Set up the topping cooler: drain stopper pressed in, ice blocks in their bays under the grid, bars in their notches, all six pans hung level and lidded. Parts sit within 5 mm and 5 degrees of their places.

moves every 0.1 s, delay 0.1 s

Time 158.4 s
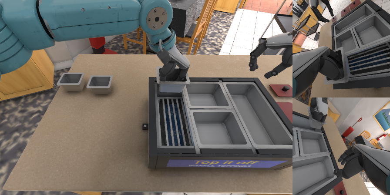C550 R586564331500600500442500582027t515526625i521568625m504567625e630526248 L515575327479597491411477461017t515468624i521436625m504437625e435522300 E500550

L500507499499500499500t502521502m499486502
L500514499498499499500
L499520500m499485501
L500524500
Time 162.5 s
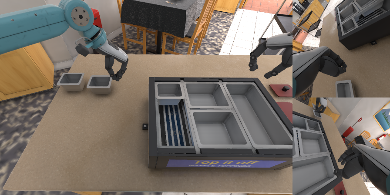C550 R586564331500600500442500582027t515526625i521568625m504567625e630526248 L467583345480598490411478461000t514457623i522448626m503450625e404531293 E500550

L456517517
L464514513
L474509510m500501499
L486505505
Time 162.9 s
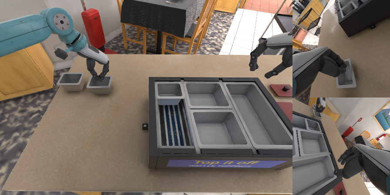C550 R586563331500600500442500582027t515526625i521568625m504567625e630526248 L449590352480597490411478461000t514457623i522448626m504450625e399535290 E500550

L495502502
hold
Li499502500
hold
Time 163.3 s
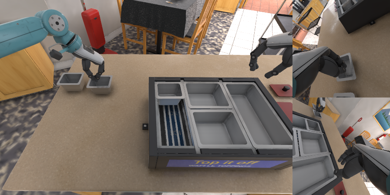C550 R586563331500600500442500582027t515526625i521568625m504567625e630526248 L445591354480597490411478461000t514457623i522448626m504450625e398536290 E500550

hold
hold
L501505500i500502499
L501511501501500500500i500502499
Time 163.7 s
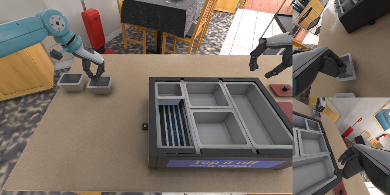C550 R586563331500600500442500582027t515526625i521568625m504567625e630526248 L446592354480597491411477461000t514458623i521449626m504450625e398536290 E500550

L500516501
L500518500t500497500
L500519500
L500520500
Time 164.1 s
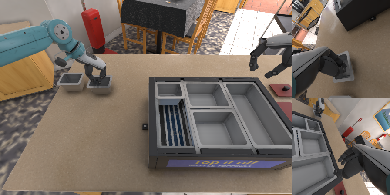C550 R586563331500600500442500582027t515526625i521568625m504567625e630526248 L446598354480597491411478461000t514458623i522449626m504450625e398539290 E500550

L500519500
L500518499
L500511500e502502500
hold
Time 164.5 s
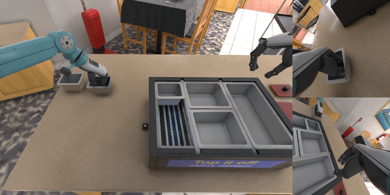C550 R586564331500600500442500582027t515526625i521568625m504567625e630526248 L446607354480597491411478461000t514457624i522448626m504450625e399543290 E500550

hold
hold
L500501500t500498499
Lt500502500i500499500m500497500
